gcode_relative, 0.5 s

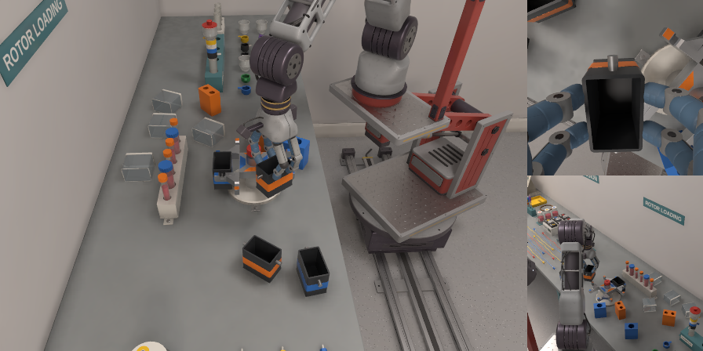R 815 254 180, 0 0 -100, 17 -99 0, 42, tips 19 -30 146, 18 29 146, -18 29 146, -18 -29 146. Base. Camera 1157 858 785, -34 -65 -68, -89 46 0

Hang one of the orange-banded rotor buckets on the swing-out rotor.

G91 G1 X22.9 Y-46.9 Z-7.1 A-0.1 B0.2 C-31.5 S27.4
